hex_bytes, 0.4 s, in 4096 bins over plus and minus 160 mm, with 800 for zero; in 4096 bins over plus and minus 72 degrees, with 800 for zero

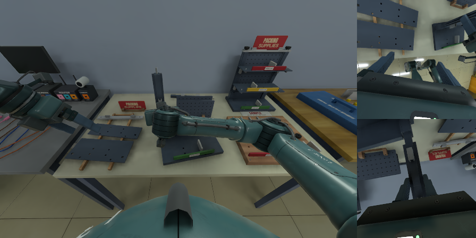R -71 310 390, -19 50 85, -98 0 -22, 33. L -294 267 251, 34 91 25, 93 -29 -21, 110. Base. Head 0 42. Camera 476, 0 67 74, 100 0 0

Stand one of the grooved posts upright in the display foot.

8E1800883800800800FFF800800800800800800000800800800800800
